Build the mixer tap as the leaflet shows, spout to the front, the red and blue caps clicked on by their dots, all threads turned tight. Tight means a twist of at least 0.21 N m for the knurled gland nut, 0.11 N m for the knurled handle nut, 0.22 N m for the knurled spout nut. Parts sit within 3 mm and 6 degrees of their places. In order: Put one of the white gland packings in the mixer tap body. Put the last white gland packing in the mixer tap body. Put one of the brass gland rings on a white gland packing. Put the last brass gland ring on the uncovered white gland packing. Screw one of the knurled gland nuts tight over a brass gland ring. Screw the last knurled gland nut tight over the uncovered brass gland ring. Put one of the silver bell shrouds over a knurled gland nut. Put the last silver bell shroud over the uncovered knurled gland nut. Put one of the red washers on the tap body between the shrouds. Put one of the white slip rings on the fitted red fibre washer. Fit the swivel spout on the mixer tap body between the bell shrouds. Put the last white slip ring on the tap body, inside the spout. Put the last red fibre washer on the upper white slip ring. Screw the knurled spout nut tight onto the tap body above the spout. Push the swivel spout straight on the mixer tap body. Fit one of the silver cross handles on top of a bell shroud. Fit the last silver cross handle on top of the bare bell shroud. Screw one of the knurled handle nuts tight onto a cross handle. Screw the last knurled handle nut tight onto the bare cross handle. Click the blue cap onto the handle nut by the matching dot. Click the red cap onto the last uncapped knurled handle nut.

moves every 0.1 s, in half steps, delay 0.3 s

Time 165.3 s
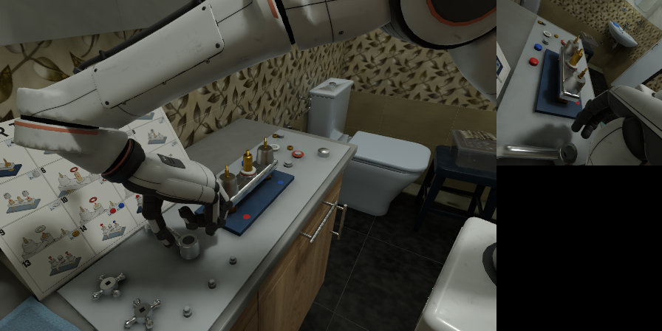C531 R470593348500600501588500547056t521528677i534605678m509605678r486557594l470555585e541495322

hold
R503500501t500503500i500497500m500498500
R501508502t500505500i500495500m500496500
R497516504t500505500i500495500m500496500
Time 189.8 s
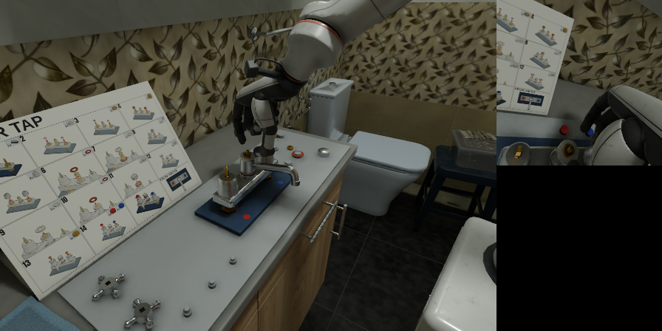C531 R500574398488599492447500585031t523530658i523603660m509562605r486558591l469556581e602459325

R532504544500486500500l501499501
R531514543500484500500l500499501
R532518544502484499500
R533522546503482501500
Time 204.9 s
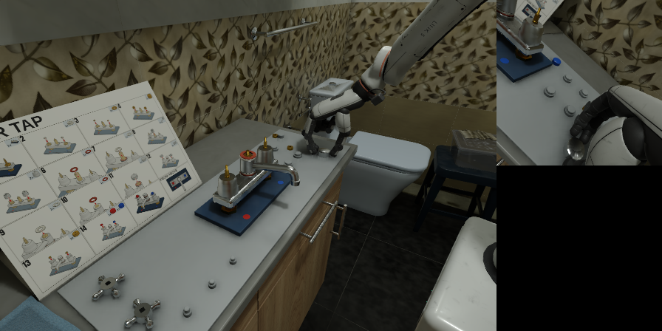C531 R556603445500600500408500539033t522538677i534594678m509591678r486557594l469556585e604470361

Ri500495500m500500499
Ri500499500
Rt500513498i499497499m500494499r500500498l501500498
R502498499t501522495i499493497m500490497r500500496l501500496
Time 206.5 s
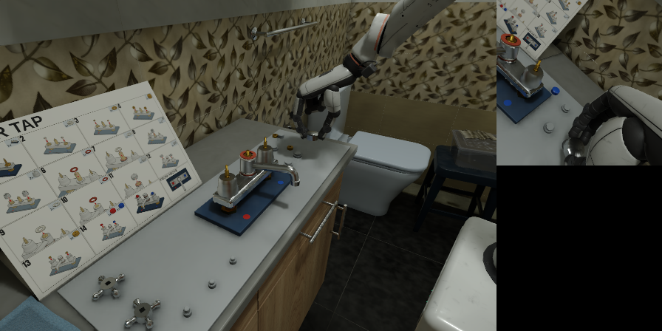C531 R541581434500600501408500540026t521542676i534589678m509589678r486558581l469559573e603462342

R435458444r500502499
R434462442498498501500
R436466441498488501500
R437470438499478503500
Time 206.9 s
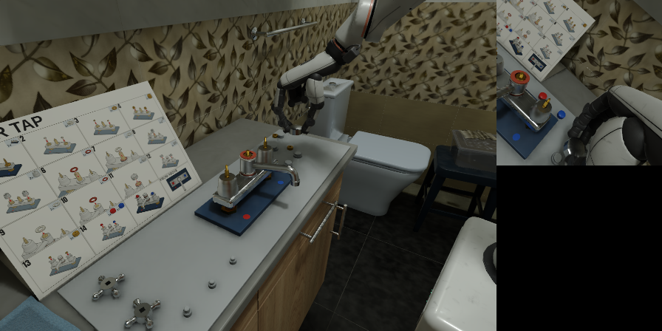C531 R526571422500600501408500540026t521542676i534589678m509589678r486560580l469559572e604460333

R438472437499476503500
R438476433498474501500
R442486435498474501500
R449496441499474503500
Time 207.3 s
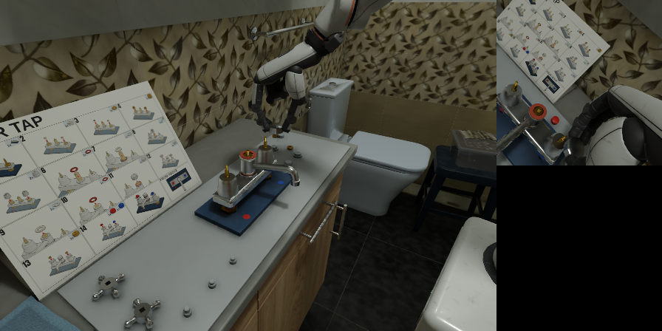C531 R513566410500600501405500530026t522542676i534589678m509589678r486561580l469559572e604460329

R461508450499474503500
R473516465499476503500
R483516480496480502500
R494510492498486501500
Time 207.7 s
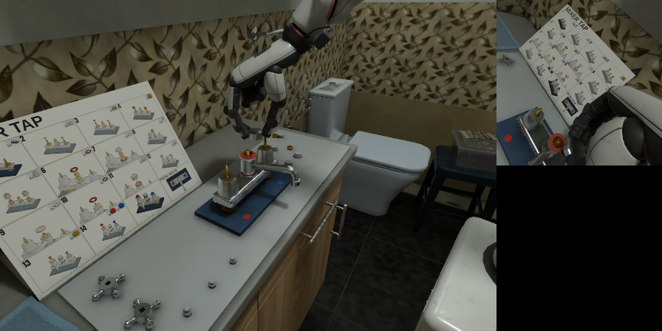C531 R500564396500600502400500508026t522542676i534589678m509589678r486561580l469559572e601460329

R499504498499492503500
hold
Rt504527492m499485494
hold
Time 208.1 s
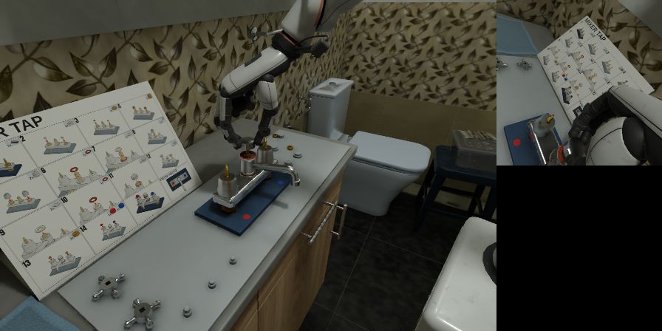C531 R497567393500600501400500497026t522542676i534589678m509589678r486561580l469559572e598461332

hold
hold
R504498500
hold
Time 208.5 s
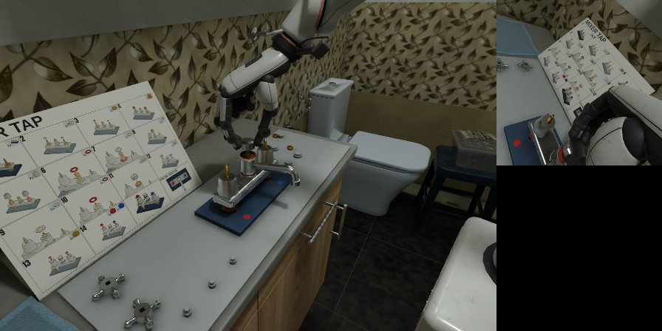C531 R497567393499600501400499497026t522542677i534589678m509589678r486561580l469559572e598461332

hold
hold
R501502502
R502506504
R502508504502500499500
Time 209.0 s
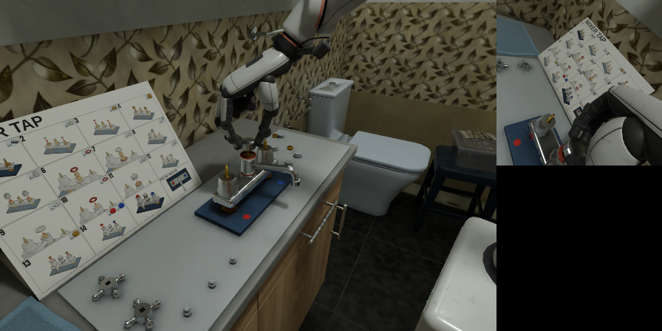C531 R498567393499600501400499497026t523542677i534589678m509589678r486561580l469559572e598461332

R503506501
R502502499
R500500500
R499500498
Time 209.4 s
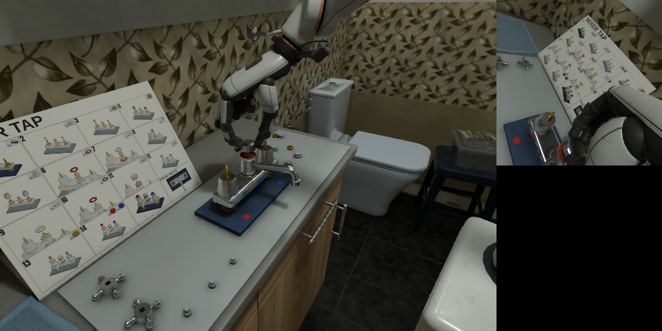C531 R498569394500600501400500497026t523542677i534589678m509589678r486561580l469559572e597461332

R501500497
R505500497
R506500499
R504500500
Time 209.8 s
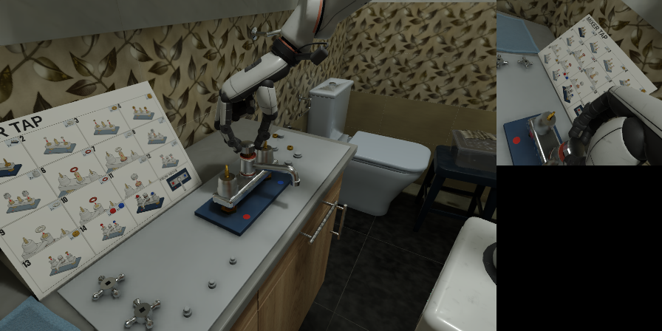C531 R497570393500600501400500497026t523542677i534589678m509589678r486561580l469559572e597461333

R504502503
R503504501
R502506499
R502504499
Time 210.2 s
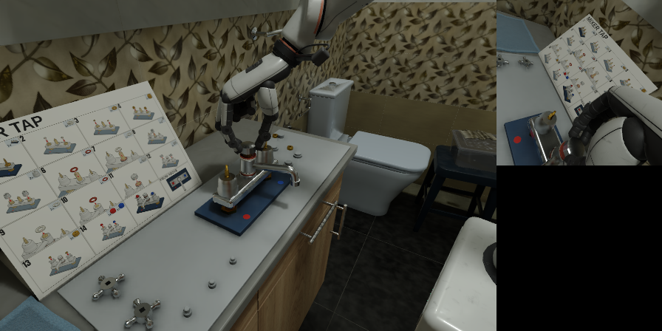C531 R498570394500600501400500497026t523542677i534589678m509589678r486561580l469559572e597461333

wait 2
Rt501513497i498493498m500492497
R502498499t500501500i500499500m500499500
Rt500499500i500501500m500501500
R502498499498500501500t500499500i500502500m500502500
R500500500t500499500i500502500m500502500
R501498502t500498500i500503500m500502500
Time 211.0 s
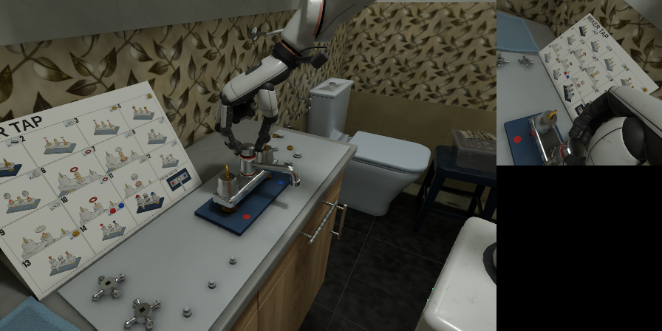C531 R498571393500600501400500497028t523540677i534590678m509590678r486561580l469559572e597461333

R514498513t500497500i500504500m500505500r500500504l501498504
R525498527t499497499r500498505l500498505
R518500536t499499500i499501500m500502500r500497510l501497505
R503500537i498495499l501499506
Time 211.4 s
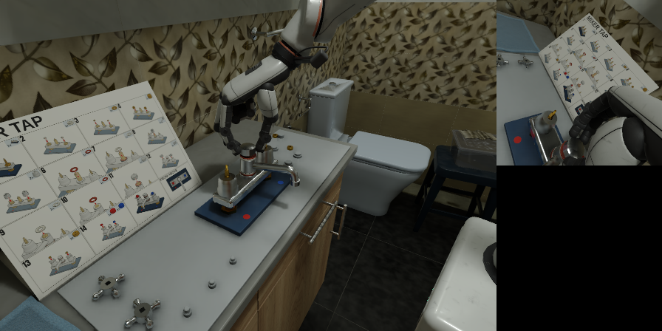C531 R497571394500600501400500497032t523539677i534592678m509592678r486561580l469559572e597461333

R483500515i498492499r500500505l500500505
R469498491i499493499r500500503l500500504
R472498476i500499500r500500503
R488498468i500501500l501500502
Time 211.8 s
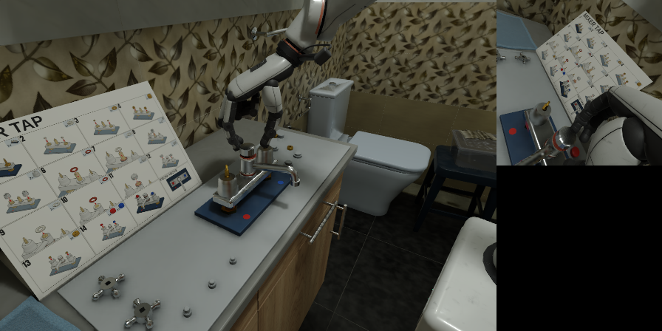C531 R500571400499600500400499497040t522536677i534600679m509596678r486558589l470556579e596462336

R500498462r500499502l501500502
R503498453t503502499i500501500
R504500455t505506499
R508498462t506509499
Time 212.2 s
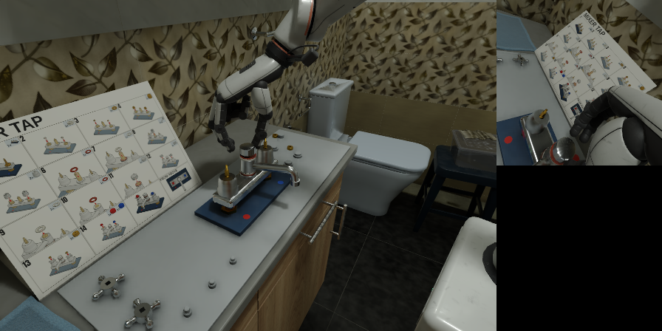C531 R495571396500600501400500497040t517534677i533595678m509595678r486558593l470556583e595462335

R522498473t504508499
R537498485t501502500
R532500506t499499500
R516500528t498498500
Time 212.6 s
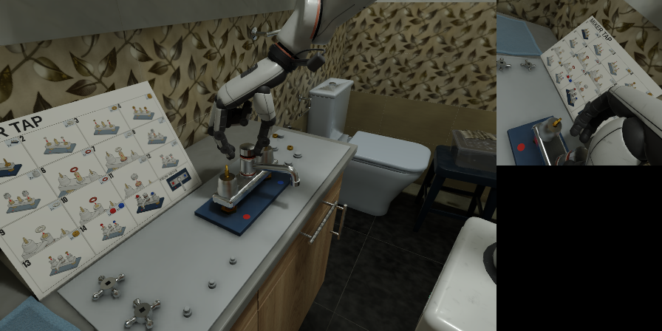C531 R496571387500600501400500497036t522538677i533595678m509595678r486557594l470556585e599460330

R504500552
R504500568m499493498
R503502562m499491497
R499502546m500494498
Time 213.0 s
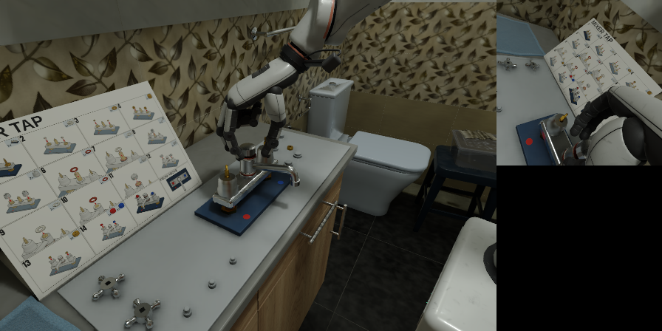C531 R500571389499600501400499496040t522538676i533595678m510602680r486557594l470556585e599461331

R483500515i499492499m501500500
R469498491i499493499m500502501
R472498476i500498500
R486498469i500501500
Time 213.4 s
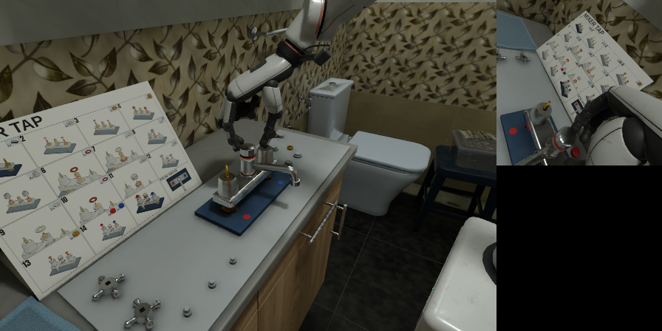C531 R499571401499600500400499497037t521538676i534597678m509593677r486557594l470556585e595462337

R499498462
R503498453t504502500
R504500455
R508500462t507508500
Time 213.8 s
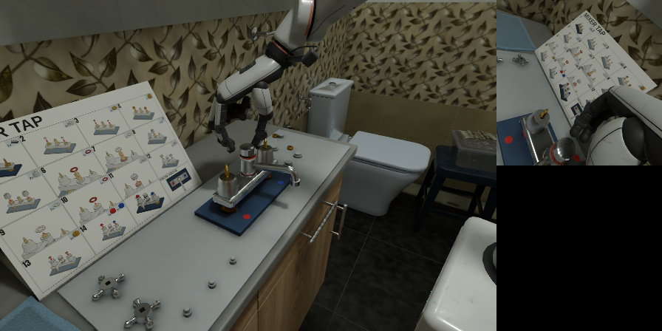C531 R495571396500600501400500497039t517534677i534595678m509595678r486557594l470556585e595462335

R522498473t504508499
R537498485t501503500
R532498506t499499500
R515500528t498498500
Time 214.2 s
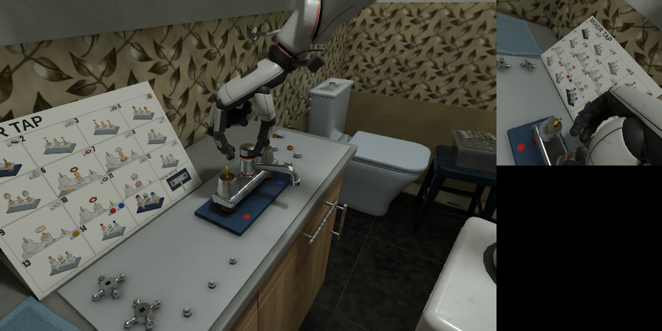C531 R496572388500600501400500497038t522536677i534595678m509595678r486557594l470556585e597461331

R504500552
R504500568m499493498
R502502560m499491497
R499502546m500494498
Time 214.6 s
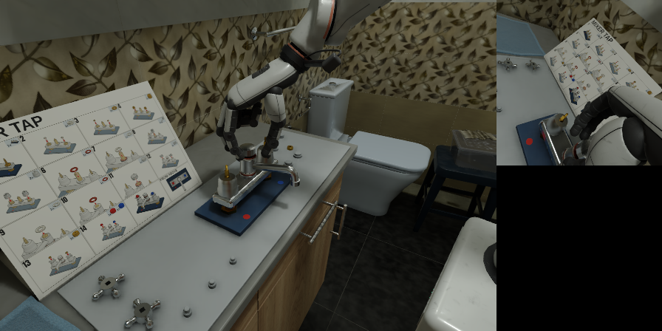C531 R500571390499600501400499496040t522538677i534595678m510602680r486557594l470556585e599461331

R481500516i499492499m501500500
R469498491i499493499m500502501
R475498477i500499500
R487498471i500501500
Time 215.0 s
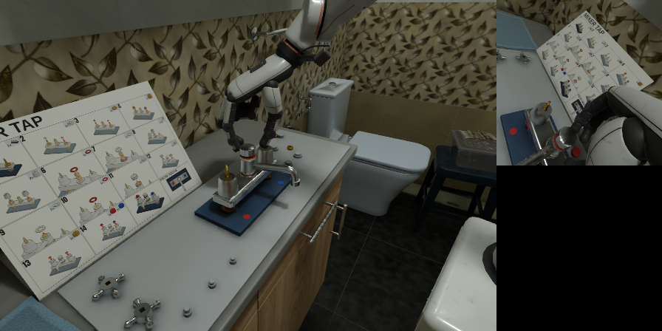C531 R499572401499600500400499497037t522537676i534597678m509593677r486557594l470556585e594463337

R499498462
R502498452
R504500455t506505500
R508500462t507508499
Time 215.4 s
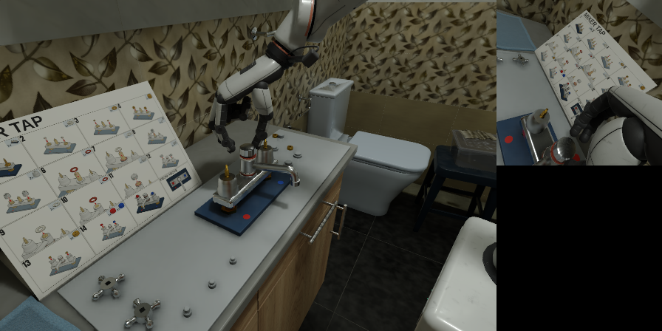C531 R495572397500600501400500497038t519536677i534594678m509595678r486557594l470556585e594462336

R522498473t504508499
R537498485t500502500
R532500506t498499500
R514500527
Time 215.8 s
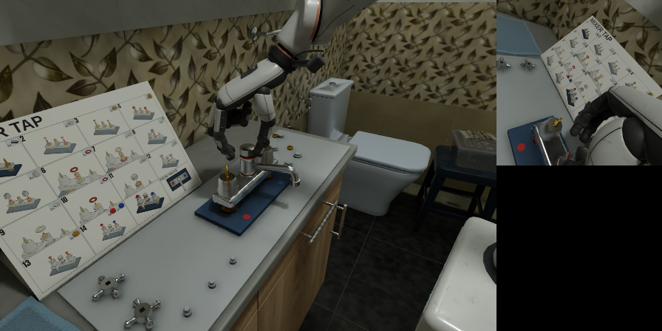C531 R496572387500600501400500497037t523537676i534595678m509596678r486557594l470556585e599460330

R492500536
R480500540m499494498
R485500523m499494498
R495498507
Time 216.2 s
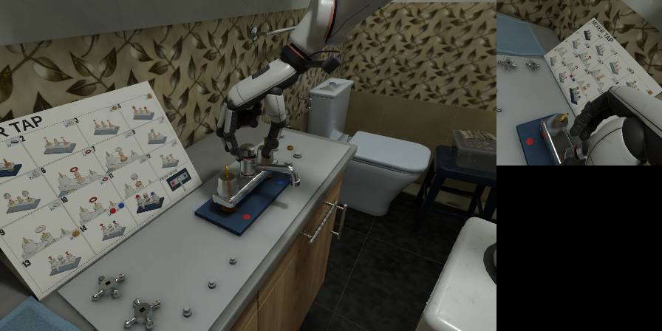C531 R500571388499600501400499496039t522538676i534595678m510601679r486557594l470556585e600460330

Rm500500501
hold
hold
hold
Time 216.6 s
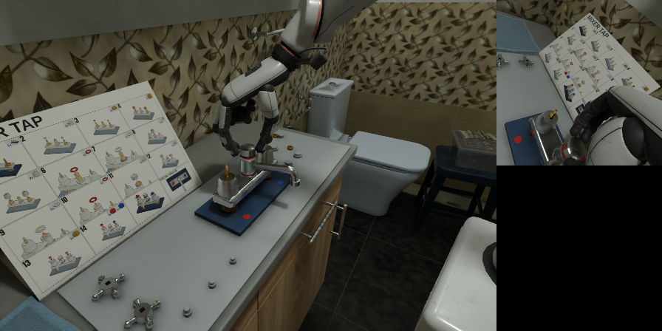C531 R497572393500600500400500497036t521537676i534595678m508594677r486557594l470556585e596461334

R516498514
R526498529
R518498536
R502500535
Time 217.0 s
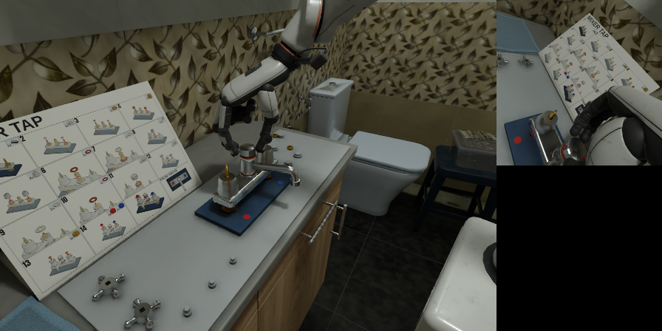C531 R498572394500600501400500497037t521537676i534595678m509595678r486557594l470556585e597461334

R481500516i499492498
R469500491i499493499
R474498475i500499500
R489498470
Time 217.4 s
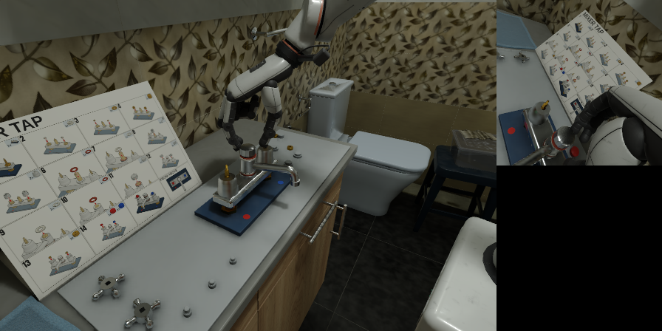C531 R498572400499600500400499497037t521537676i534596678m509595678r486557594l470556585e594463337

R499498462i500502500
R502498452t504502500
R503500453t507506500
R508500462t507509499
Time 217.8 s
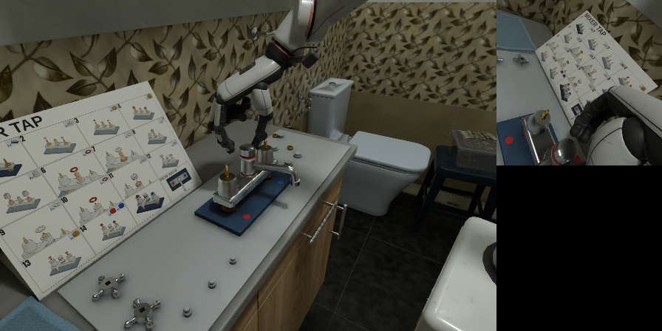C531 R495572396500600501400500497039t517534676i534594678m509595678r486557594l470556585e594462336

R523500475t504509499
R537498485t500502500
R532498506t498499500
R516498528
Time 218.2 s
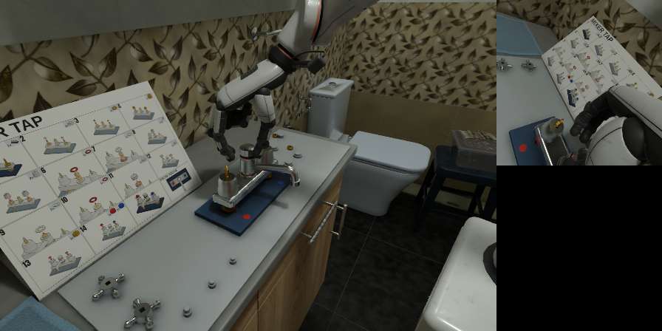C531 R497572387499600501400499497035t523539676i533595678m509595678r486557594l470556585e599460330

R504500552t499498500
R503502566m499494497
R502502560m499491497
R499500546
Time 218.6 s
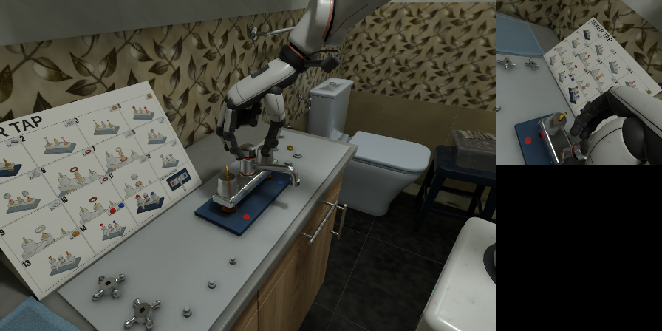C531 R500571391499600501400499496040t522538676i533595678m509602680r486557594l470556585e599461331

R483500515i499492499m500500501
R469498491i499494499
R472498476i500499500
R487498471i500501500m500501500
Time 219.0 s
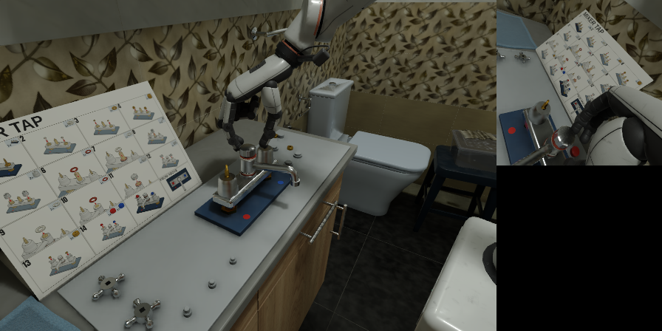C531 R498572400499600500400499497036t522537676i534596678m508594677r486557594l470556585e594463337

R499498462
R502500452t503502500
R503500453t506506500
R508500462t506509499
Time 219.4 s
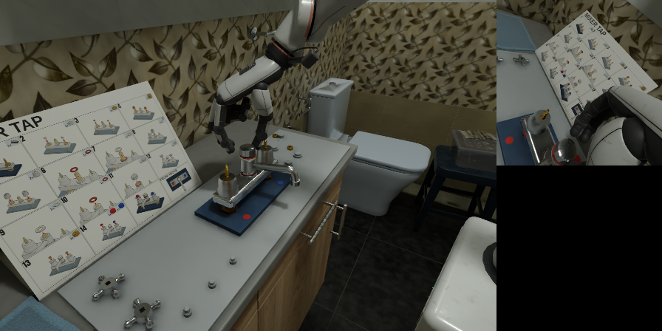C531 R495572396500600501400500497040t517534677i533595678m509595678r486557594l470556585e594462336

R523498475t504509499
R537498485t500502500
R532498506t499499500
R516500528
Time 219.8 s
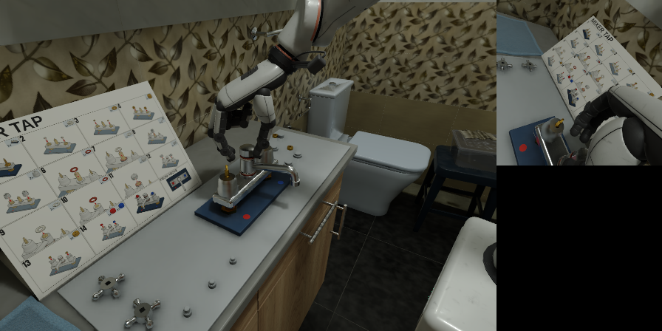C531 R497572387499600501400499497035t523539676i533595678m509596678r486557594l470556585e598460330

R504502552t499498500m500497499
R504502568m500493498
R502502560m499491497
R498500544
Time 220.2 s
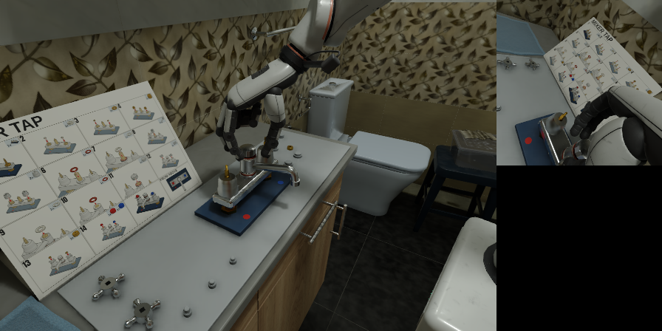C531 R500572391499600501400499496040t522538676i533595678m509602680r486557594l470556585e599461331

R481500516i499492499m500500501
R468498494i499493499m500502501
R472498476i500499500
R489498470i500501500m500501500
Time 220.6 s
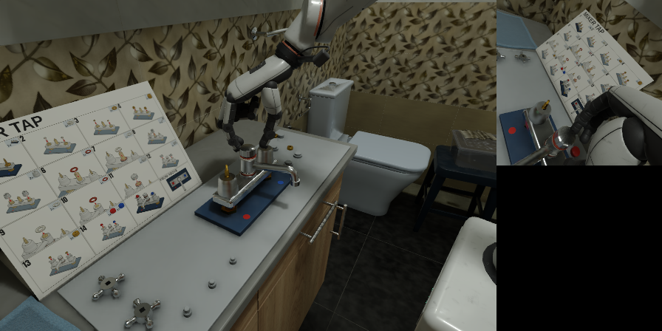C531 R498572400499600500400499497037t522537677i534596678m509594677r486557594l470556585e594463337

R500498462
R502498452t503502500i500501500
R504500455t506506500
R508500462t506509499
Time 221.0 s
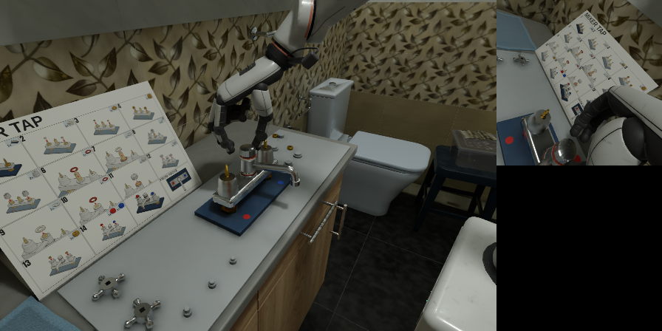C531 R495572395500600501400500497042t517532677i533595678m509596678r486557594l470556585e594462335

R522498473t504509499
R537498485t501502499
R532500506t499499500
R516500528
